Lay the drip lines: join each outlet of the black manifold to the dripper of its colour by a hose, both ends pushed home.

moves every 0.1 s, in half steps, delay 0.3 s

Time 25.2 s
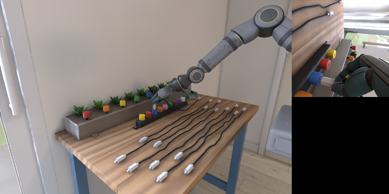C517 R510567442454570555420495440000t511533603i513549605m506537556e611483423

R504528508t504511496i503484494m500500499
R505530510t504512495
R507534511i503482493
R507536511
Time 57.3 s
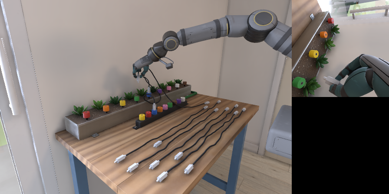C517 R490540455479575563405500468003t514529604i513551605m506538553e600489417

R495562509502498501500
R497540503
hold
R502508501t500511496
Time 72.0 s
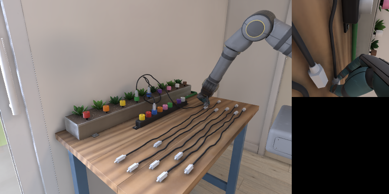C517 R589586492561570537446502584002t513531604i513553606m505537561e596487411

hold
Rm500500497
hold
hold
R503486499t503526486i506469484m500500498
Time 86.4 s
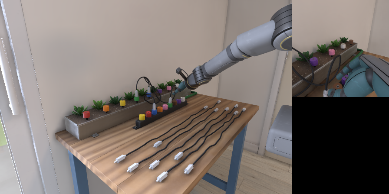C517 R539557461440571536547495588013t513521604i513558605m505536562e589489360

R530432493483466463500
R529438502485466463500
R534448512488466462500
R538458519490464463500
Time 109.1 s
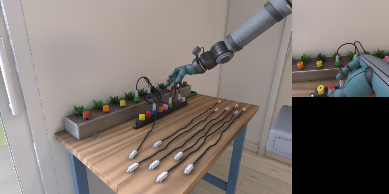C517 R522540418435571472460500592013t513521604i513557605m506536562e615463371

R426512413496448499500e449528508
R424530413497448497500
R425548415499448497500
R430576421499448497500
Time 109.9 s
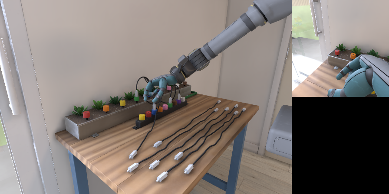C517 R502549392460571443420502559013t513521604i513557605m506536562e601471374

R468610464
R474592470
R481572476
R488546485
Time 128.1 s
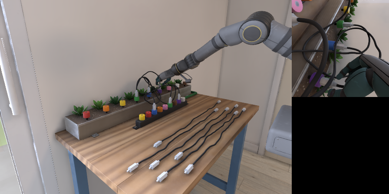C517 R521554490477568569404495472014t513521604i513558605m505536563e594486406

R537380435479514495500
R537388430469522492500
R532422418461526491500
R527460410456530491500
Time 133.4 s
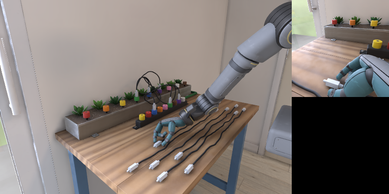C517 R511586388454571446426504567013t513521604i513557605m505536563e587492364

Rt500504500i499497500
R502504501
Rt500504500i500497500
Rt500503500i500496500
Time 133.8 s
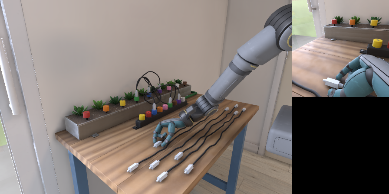C517 R511586388454570446426503567011t513522604i513556605m505536563e586492363

Rt500503500i500496500
Rt500503500i500495500
Rt500503501i500494500
Rt500503500i500493499
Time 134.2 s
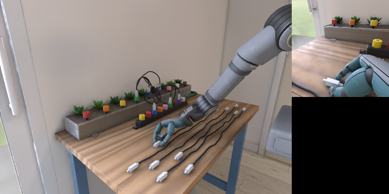C517 R511586389454570446426503567007t513526604i514555606m505536563e586492363

Rt500505498i500492497m500500499
Rt501517493i502480492m500500498
Rt503528486i505471485m500500497
Rt504531484i506471484
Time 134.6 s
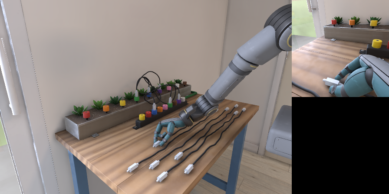C517 R511586389454570446426503567004t513527605i514552606m505536563e586492364

Ri506471484m500500497
hold
Rm500500497
hold
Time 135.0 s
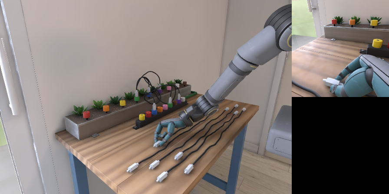C517 R511586388454570446426503567001t513529604i514550605m505536560e586492363

hold
R502482501t503527487i505473486m500500497
R502462501501498498500t503525488i505474487
R499442502506492494500t503524489i504475488
R497432503514484490500t503518493i503482492m500500498
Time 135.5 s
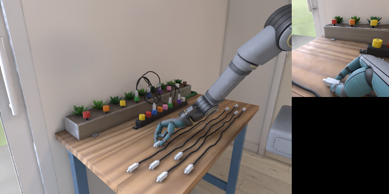C517 R511586388454571446426503567001t513530604i514550605m505536556e587492364

R494432504522474484500t503510497i502489496
R492432506528468480500i501490497m500501498e533448522
R491436508531466479500
R491440508534464480500i501491497m500501499
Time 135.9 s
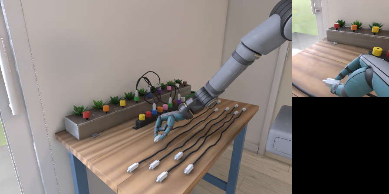C517 R511577388461575447422503563002t512529604i513550605m506537554e591484366

R490446509536464483500
R492450512537464483500
R492454516537464485500
R491458520537464485500
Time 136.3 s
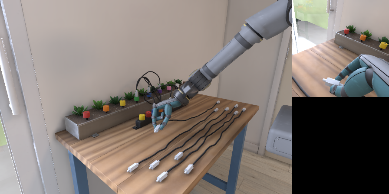C517 R510568389478587455412503547003t513528604i513550605m506538552e595478369

R492464525538464488500
R493470527537464490500
R494476530539462492500
R494478530538462494500
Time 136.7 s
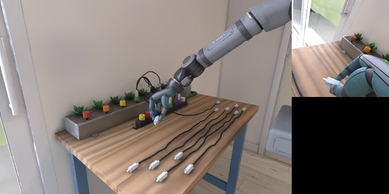C517 R508562392492595471405502530003t513528604i513550605m506538552e596477368

R493482532539464497500
R493484533539464497500
R495488534539464498500
R496490537540464501500
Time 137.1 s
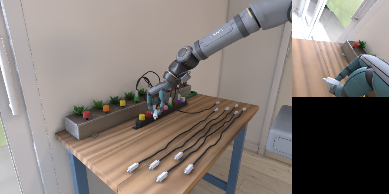C517 R507559397500600490401501511003t513528604i513550605m506538552e595478367

R496492537539464503500
R497492535539464505500
R496494537538464507500
R496496537537464509500
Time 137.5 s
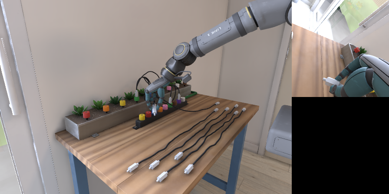C517 R506557402500600509400501494003t513528604i513550605m506538552e595478368

R497498539537464510500
R495498540538464513500
R494498542537464515500
R493500544537464517500e507490542
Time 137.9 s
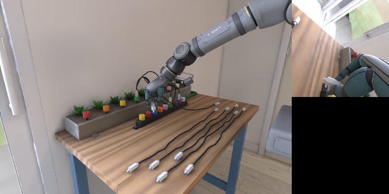C517 R505556409492595530404500473003t513528604i513550605m506538552e595477371

R491502545534464518500
R488504547534462518500
R484512547533462520500
R477518549533464520500
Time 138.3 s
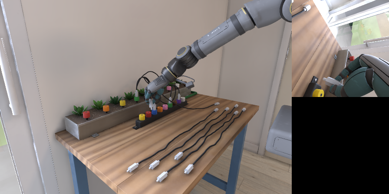C517 R503556416477587544411499455004t513528604i513550605m506538552e597475377

R471530547527470520500
R469538542520478515500t500511496
R474546531511486510500
R483546519
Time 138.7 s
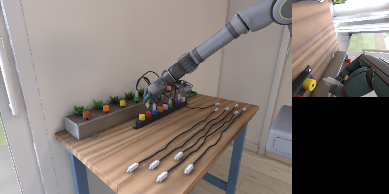C517 R500559423460575552421500439003t513528604i513550605m506538552e594478382

R492534510
hold
R501506503502500501500
R501500503
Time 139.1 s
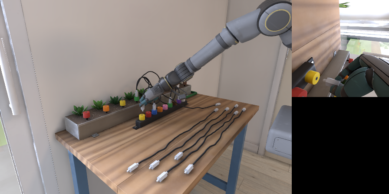C517 R496565427453571553425500434003t512528604i513550605m506538552e589484385

hold
hold
hold
R500504500
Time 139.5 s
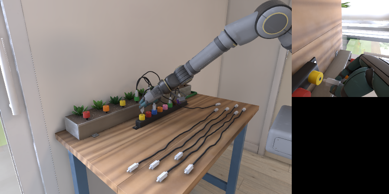C517 R496566427453570553425500434003t512528604i513550605m506538552e588485385

R498510499
R498512499
R499510502
R501508503
R501506503
R501508503
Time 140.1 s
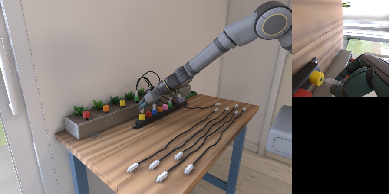C517 R496568427453570553425500434003t512528604i513550605m506538552e588486385

R501508503
hold
Rt503512496i502489496
Rt503514495i502487495
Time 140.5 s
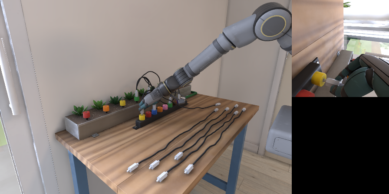C517 R496569427453570553425500434003t512528604i513550605m506538552e587487385

Rt504517494i503485494
Rt504519492i503483493
Rt504521491i503481492
Rt505523490i504479491
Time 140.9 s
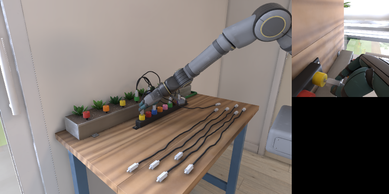C517 R496569427453570553425500434003t511529604i513550605m506538552e587487385

Ri502478490
hold
hold
hold
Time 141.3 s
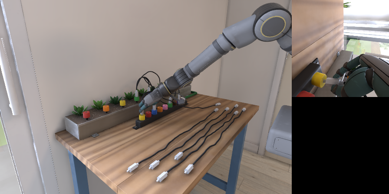C517 R495569426453570553425500434001t511531603i517550605m506538552e587487385

hold
hold
hold
hold
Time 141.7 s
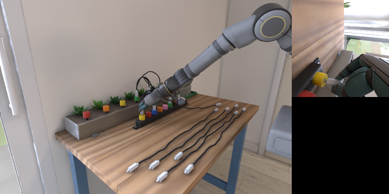C517 R496569427453570553425500434001t511530603i513550605m506538552e587487385

Rt507522490
hold
hold
hold
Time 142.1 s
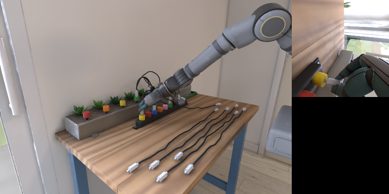C517 R496569427453570553425500434001t511530603i513550605m506538552e587487385

hold
hold
hold
hold
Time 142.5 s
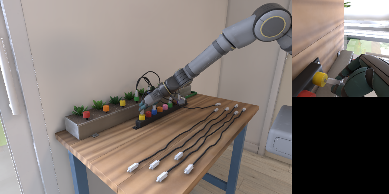C517 R496569427453570553425500434002t511530603i513550605m506538552e587487385

hold
R503504503t508526487i505475488
R506508506t508531483i506470484
R506510506t509531482i507470483
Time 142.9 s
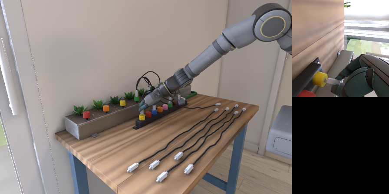C517 R496569427453570553425500434002t511530603i513550605m506538552e587487385

R506514508
R506516508i507469482
R506518508
R506518508
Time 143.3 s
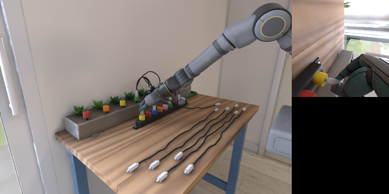C517 R496569427453570553425500434001t512531603i513551605m506538552e587487385

R504520508
R504520508
hold
Rt503529484i507467481
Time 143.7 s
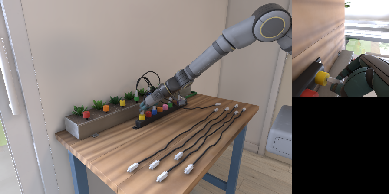C517 R496570427452570553425499434000t514531603i513551605m506538552e587488385

hold
hold
hold
R502514507
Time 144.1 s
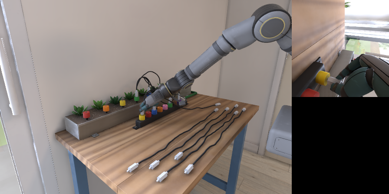C517 R496570427452570553425499434000t513531603i513551605m506538552e587488385

R501508504
R497502501t504523489i505474487
R497500501t501508497i501490497
Rt500499500i500501500
Ri500502500
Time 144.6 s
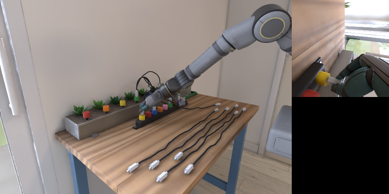C517 R496570427452570553425499434000t512531603i513551605m506538552e587488385

Rt500499500i500502500
Rt500499500i500502500
Rt500497500i500503500
hold
